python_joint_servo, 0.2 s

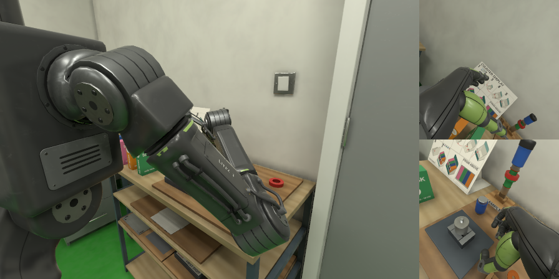R joints 19 36 -21 123 -141 78 -139, 452 -150 924, 0 36 -93, 100 8 3, 31, tips 16 15 108, 16 78 108, 6 43 75, -10 40 66, -22 39 60. L joints 10 47 34 135 69 -70 86, 430 299 1220, 53 -81 -25, -84 -54 -3, 96, tips 15 12 123, 21 -106 124, 4 -106 125, -13 -107 122, -28 -104 102. Torso joints 444. Base. Camera -175 -440 1213, 88 38 -29, 39 -92 -1
right.servo_j([0.326, 0.625, -0.358, 2.151, -2.457, 1.361, -2.422])
right.gripper.move(0.031)
right.move_thumb(0.016, 0.015, 0.108)
right.move_index(0.016, 0.078, 0.108)
right.move_middle(0.006, 0.043, 0.075)
right.move_ring(-0.010, 0.040, 0.066)
right.move_little(-0.022, 0.039, 0.060)
left.servo_j([0.179, 0.828, 0.589, 2.353, 1.211, -1.228, 1.494])
left.gripper.move(0.096)
left.move_thumb(0.015, 0.012, 0.123)
left.move_index(0.021, -0.106, 0.124)
left.move_middle(0.004, -0.106, 0.125)
left.move_ring(-0.013, -0.107, 0.122)
left.move_little(-0.028, -0.104, 0.102)
torso.move(0.444)
base.move(0.000, 0.000, 0.000)

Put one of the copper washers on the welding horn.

right.servo_j([0.301, 0.676, -0.343, 2.130, -2.420, 1.331, -2.519])
right.gripper.move(0.025)
right.move_thumb(0.016, 0.018, 0.109)
right.move_index(0.016, 0.075, 0.107)
right.move_middle(0.006, 0.043, 0.073)
right.move_ring(-0.010, 0.041, 0.065)
right.move_little(-0.021, 0.039, 0.059)
left.servo_j([0.174, 0.824, 0.590, 2.354, 1.209, -1.226, 1.491])
torso.move(0.445)
